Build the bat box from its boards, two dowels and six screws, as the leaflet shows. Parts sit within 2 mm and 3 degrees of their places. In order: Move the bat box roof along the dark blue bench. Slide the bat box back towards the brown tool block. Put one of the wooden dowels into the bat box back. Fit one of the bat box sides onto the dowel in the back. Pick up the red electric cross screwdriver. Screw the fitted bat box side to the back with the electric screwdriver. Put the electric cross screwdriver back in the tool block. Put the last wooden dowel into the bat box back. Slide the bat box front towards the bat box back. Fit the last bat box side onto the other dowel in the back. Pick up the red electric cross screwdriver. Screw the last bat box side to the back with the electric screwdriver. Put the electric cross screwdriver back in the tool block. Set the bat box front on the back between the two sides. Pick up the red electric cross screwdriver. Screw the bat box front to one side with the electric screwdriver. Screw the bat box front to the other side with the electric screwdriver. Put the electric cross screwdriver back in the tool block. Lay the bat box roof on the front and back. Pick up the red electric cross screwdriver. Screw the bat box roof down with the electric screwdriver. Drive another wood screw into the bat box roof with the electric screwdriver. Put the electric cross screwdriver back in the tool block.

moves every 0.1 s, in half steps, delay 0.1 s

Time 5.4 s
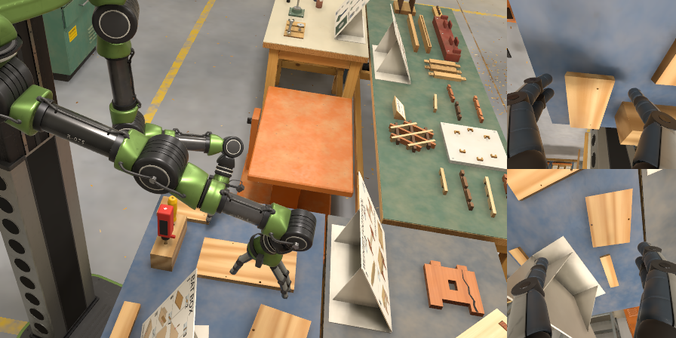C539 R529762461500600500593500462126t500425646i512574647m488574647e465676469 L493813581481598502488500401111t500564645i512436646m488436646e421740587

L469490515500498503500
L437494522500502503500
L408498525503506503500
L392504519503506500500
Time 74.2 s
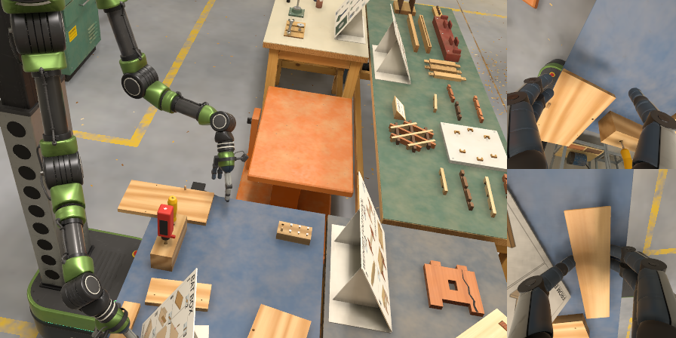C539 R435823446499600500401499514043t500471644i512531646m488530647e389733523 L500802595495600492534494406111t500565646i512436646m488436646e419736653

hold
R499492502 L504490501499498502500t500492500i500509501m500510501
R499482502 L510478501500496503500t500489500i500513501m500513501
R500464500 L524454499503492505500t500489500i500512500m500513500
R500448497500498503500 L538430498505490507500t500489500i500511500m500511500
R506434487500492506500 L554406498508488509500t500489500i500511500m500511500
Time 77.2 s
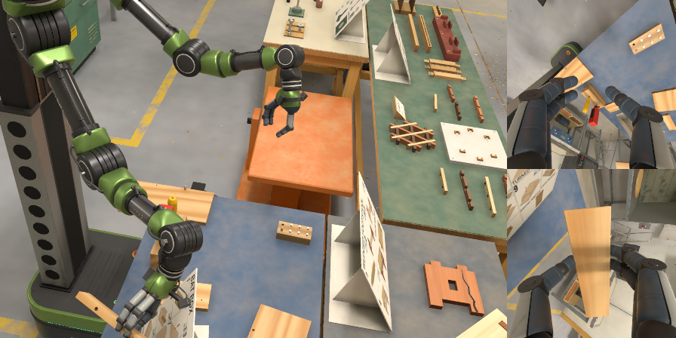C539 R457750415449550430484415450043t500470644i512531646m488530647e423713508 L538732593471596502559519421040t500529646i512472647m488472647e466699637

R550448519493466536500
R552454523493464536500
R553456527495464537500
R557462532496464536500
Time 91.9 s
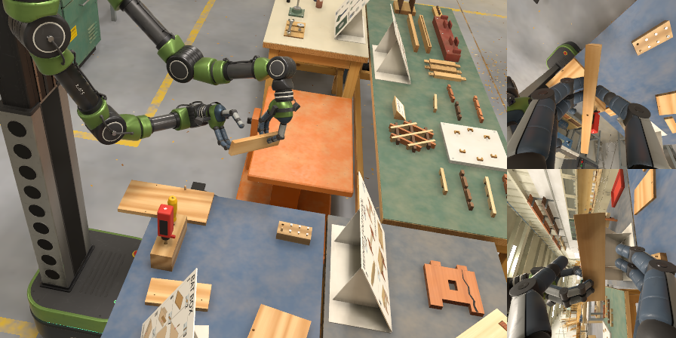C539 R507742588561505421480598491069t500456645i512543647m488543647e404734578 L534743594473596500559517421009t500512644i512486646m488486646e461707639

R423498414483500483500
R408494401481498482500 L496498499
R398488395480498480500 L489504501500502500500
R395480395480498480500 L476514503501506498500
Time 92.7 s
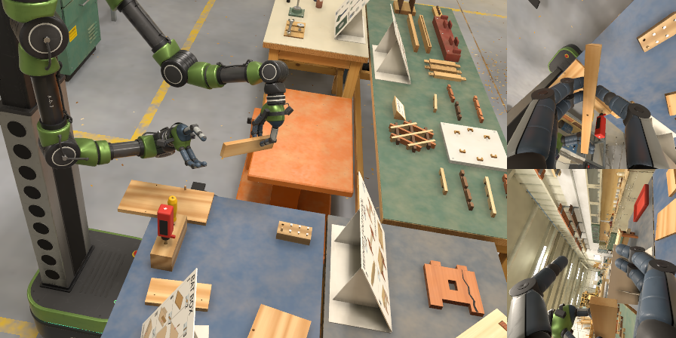C539 R478736557562481424498597474069t500456645i512543647m488543647e371740553 L526750595476597503552515416009t500512644i512486646m488486646e453715641

R406440404500504484500 L390586525499536492500
R418434402509504487500 L386590526499536492500
R437434404520506488500 L387592528499536492500
R459434410530506489500 L387592528501538493500
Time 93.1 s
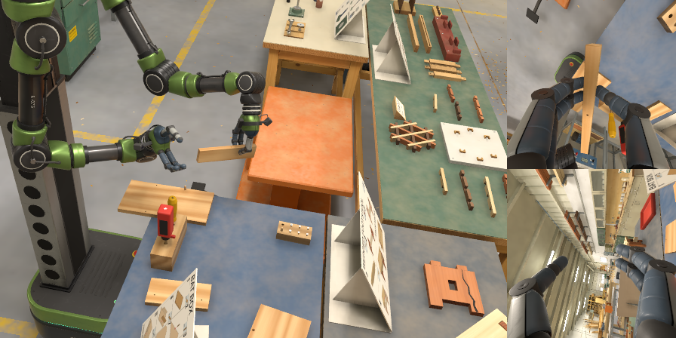C539 R464726541559479422505597478069t500456645i512543647m488543647e355737547 L508765599482598507535513407009t500512644i512486646m488486646e436728646

R484440426538508493500 L387590528501538493500
R506446447544508495500 L387590528501538493500
R518450479545512499500 L386590529499536492500
R523452509544514501500 L386592529499536492500t500470483i500527486m500528485
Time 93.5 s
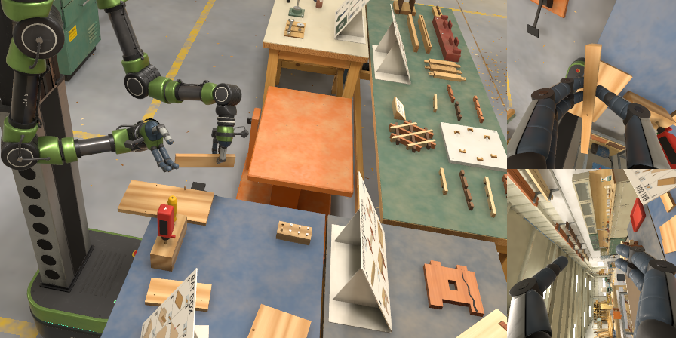C539 R463717530555496416507600500069t500456645i512543647m488543647e353737548 L490780603489599511515512402009t500512644i512486646m488486646e418736653

R520458538544516501500 L386590529499536492500
R517468557543514499500 L390590527499536492500
R518482560542510497500 L401586524501532493500
R520492554538506495500 L417582521501528493500
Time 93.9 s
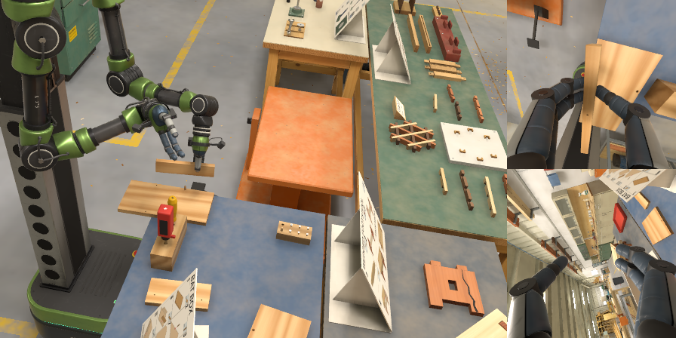C539 R467712537548517414508597523069t500456645i512543647m488543647e367739551 L473794607496599512496512401009t500512644i512486646m488486646e401740661

R519498540531504495500 L440570515501518496500
R515500526522502495500 L461558509500512497500
R507502514 L480540504
R502500507 L490526502
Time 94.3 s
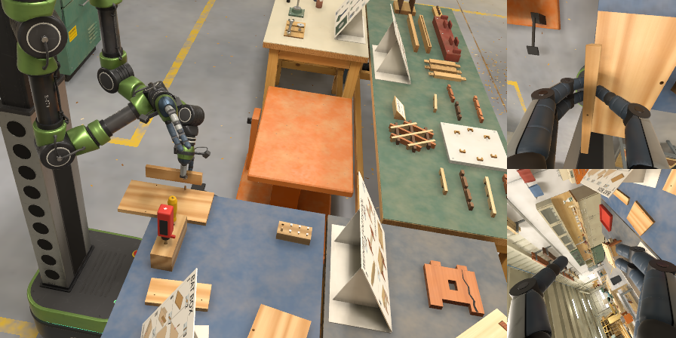C539 R469712543547528416511592537069t500456645i512543647m488543647e374740555 L465805609499599513487513402009t500512644i512486646m488486646e395740665

hold
hold
hold
hold
hold
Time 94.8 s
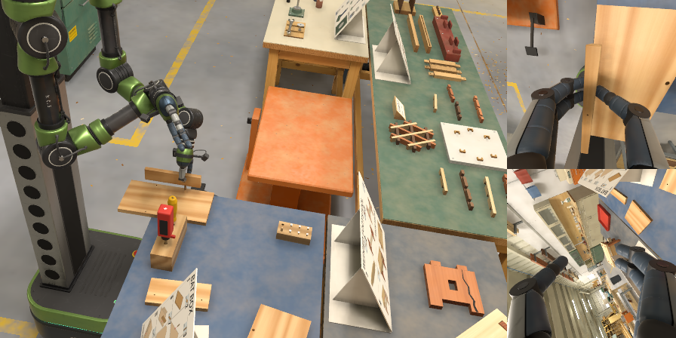C539 R470712543547528416511592537069t500456645i512543647m488543647e375740555 L465807609499599513487513402009t500512644i512486646m488486646e395740665

hold
hold
L498498499
hold
hold
L500498500
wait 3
L498500499
L500504500
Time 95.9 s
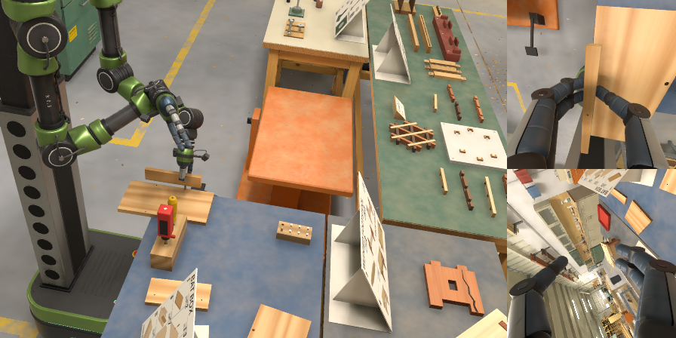C539 R470712543547528416511592537069t500456645i512543647m488543647e374740555 L465807609499599513487513402009t500512644i512486646m488486646e395740665

L500508500
L500510500500502500500
L499510502
L499510502
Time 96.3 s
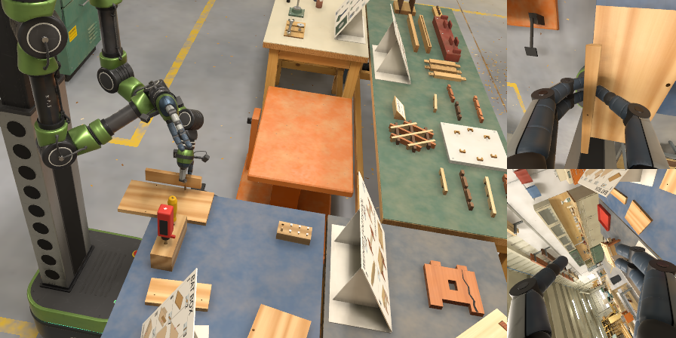C539 R470712543547528416511592537069t500456645i512543647m488543647e374740555 L465808609499599513486513402009t500512644i512486646m488486646e395740665

L499510502
L500510500
L498508499t500471484m500528484
hold
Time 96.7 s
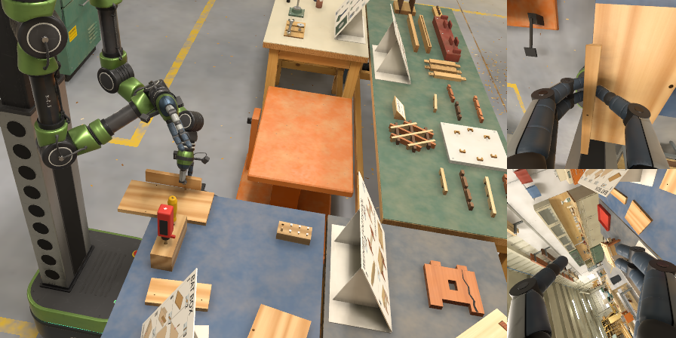C539 R469712543547528416511592537069t500456645i512543647m488543647e374740555 L465810609499599513486513402009t500512644i512486646m488486646e395740665

L500506500
hold
hold
hold
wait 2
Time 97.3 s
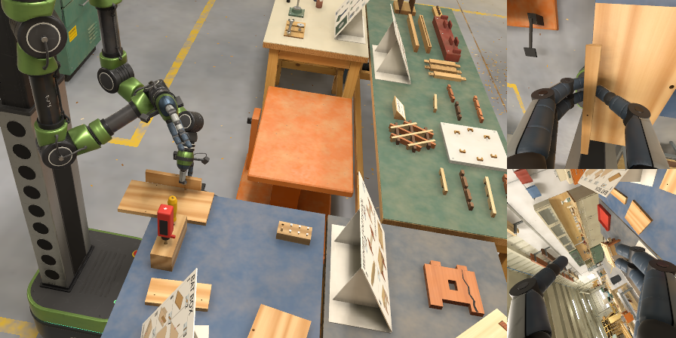C539 R470712543547528416511592537069t500456645i512543647m488543647e375740555 L465810609499599513486512402011t500513645i512485646m488485646e396740665

hold
L498502499t500485493i500514494m500515493
L498500499t500499500i500501500m500501500
Lt500502500i500499500m500499500
L499498502t500503500i500498500m500498500
L499494502t500503500i500497500m500497500
L497488500t500509500i500493500m500493500
L497472500t500510500i500492500m500492500
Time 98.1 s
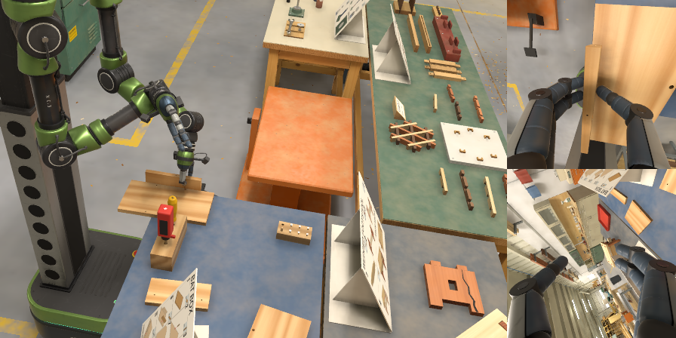C539 R470712543547528416511592537069t500456645i512543647m488543647e375740555 L465809609499599513486513402020t500518645i512481647m488481647e395740665

L497458500
L499452502t500504501i500497500m500497500
L497460503
L500474513
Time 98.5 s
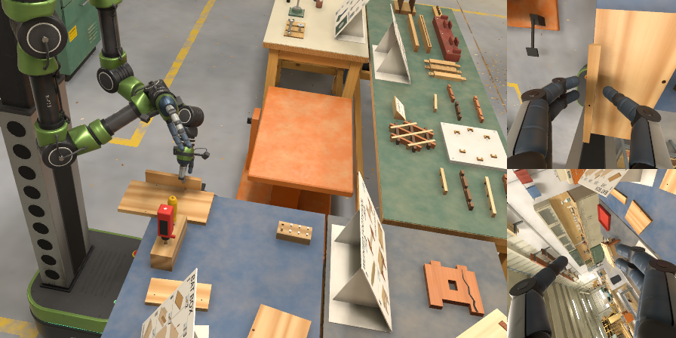C539 R470712543547528416511592537069t500456645i512543647m488543647e374740555 L465803609500599513486512402034t500526646i512475647m488475647e395740665

L502488523
L503496534
L505498538
L504502529
